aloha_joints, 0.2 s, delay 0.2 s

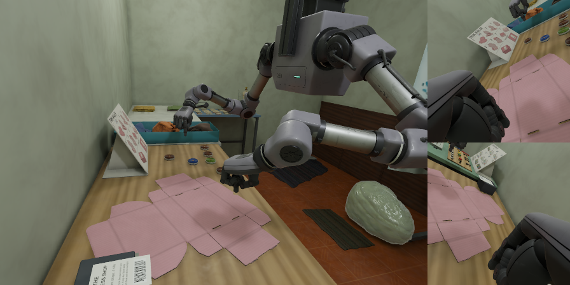R joints -1 34 119 66 -75 -36, 441 -268 952, 8 17 -98, 56 81 18, 0, tips 21 44 80, 20 48 125, 5 44 75, -11 40 66, -27 38 60. L joints -19 52 129 72 -54 -29, 375 284 948, 8 -17 -98, -59 79 -18, 0, tips 21 -44 80, 20 -46 124, 5 -44 74, -11 -40 67, -27 -38 60. Torso joints 678. Base. Camera 588 795 1256, -26 -92 -31, -97 25 6
[-0.333, 0.908, 2.251, 1.250, -0.945, -0.508, 0.00, 0.021, -0.044, 0.080, 0.020, -0.046, 0.124, 0.005, -0.044, 0.074, -0.011, -0.040, 0.067, -0.027, -0.038, 0.060, -0.012, 0.586, 2.078, 1.159, -1.317, -0.621, 0.00, 0.021, 0.044, 0.080, 0.020, 0.048, 0.125, 0.005, 0.044, 0.075, -0.011, 0.040, 0.066, -0.027, 0.038, 0.060, 0.678, 0.000, 0.000, 0.000]

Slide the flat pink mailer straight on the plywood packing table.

[-0.193, 0.851, 2.119, 1.516, -1.155, -0.895, 0.00, 0.022, -0.045, 0.081, 0.021, -0.048, 0.124, 0.005, -0.044, 0.074, -0.011, -0.040, 0.067, -0.027, -0.038, 0.060, -0.056, 0.519, 2.130, 1.287, -1.443, -0.866, 0.00, 0.021, 0.044, 0.081, 0.020, 0.048, 0.125, 0.005, 0.044, 0.075, -0.011, 0.040, 0.066, -0.027, 0.038, 0.060, 0.678, 0.000, 0.000, 0.000]
